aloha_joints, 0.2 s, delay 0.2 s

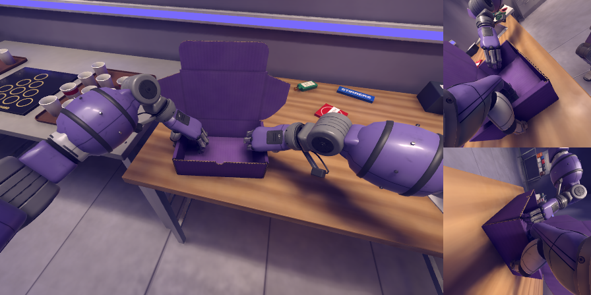R joints 84 52 -73 105 63 -33 -47, 564 -117 34, 61 -2 -80, 5 100 1, 16, tips 16 35 123, 21 67 125, 4 65 124, -12 62 122. L joints 84 29 -52 76 79 -78 -62, 565 103 21, 10 10 -99, 5 99 11, 46, tips 15 -18 124, 20 -82 125, 4 -76 125, -13 -74 121. Torso joints 377. Base. Head 0 49. Camera 178 0 473, 65 0 -76, 0 -100 0
[1.459, 0.510, -0.906, 1.327, 1.381, -1.357, -1.083, 0.48, 0.015, -0.018, 0.124, 0.020, -0.082, 0.125, 0.004, -0.076, 0.125, -0.013, -0.074, 0.121, 1.473, 0.909, -1.282, 1.826, 1.101, -0.568, -0.824, 0.17, 0.016, 0.035, 0.123, 0.021, 0.067, 0.125, 0.004, 0.065, 0.124, -0.012, 0.062, 0.122, 0.377, 0.000, 0.000, 0.000, 0.001, 0.860]

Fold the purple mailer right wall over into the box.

[1.454, 0.505, -0.926, 1.314, 1.352, -1.353, -1.087, 0.47, 0.016, -0.018, 0.124, 0.021, -0.080, 0.126, 0.004, -0.076, 0.125, -0.013, -0.074, 0.121, 1.474, 0.906, -1.281, 1.819, 1.093, -0.575, -0.819, 0.00, 0.020, 0.068, 0.106, 0.020, 0.042, 0.117, 0.005, 0.053, 0.120, -0.012, 0.057, 0.121, 0.377, 0.000, 0.000, 0.000, 0.003, 0.860]
